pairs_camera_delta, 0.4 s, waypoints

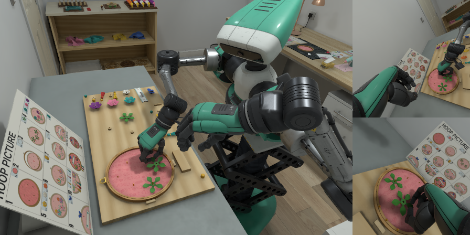R -87 151 849, -7 79 61, -78 34 -53, 2, tips 18 34 106, 18 58 109, 7 44 66, -10 42 59, -22 40 53. L 43 52 503, -29 68 68, 86 49 -13, 12, tips 15 -33 125, 21 -60 125, 4 -60 126, -12 -61 122, -28 -63 109. Base. Camera 1504, 6 -79 -61

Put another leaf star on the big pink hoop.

R: position x=-1 y=+11 z=+9 rotation rx=-0.1 ry=-0.3 rz=+0.0 grip=-2 thumb thumb_x=+0 thumb_y=+2 thumb_z=-2 index index_x=+1 index_y=-5 index_z=-3 middle middle_x=+0 middle_y=+0 middle_z=+0 ring ring_x=+0 ring_y=+0 ring_z=+0 little little_x=+0 little_y=+0 little_z=+0 | L: position x=+0 y=+0 z=+0 grip=+1 thumb thumb_x=+0 thumb_y=+0 thumb_z=+0 index index_x=+0 index_y=+0 index_z=+0 middle middle_x=+0 middle_y=+0 middle_z=+0 ring ring_x=+0 ring_y=+0 ring_z=+0 little little_x=+0 little_y=+0 little_z=+0 | base forward=+0 left=+0 turn_left=+0.0
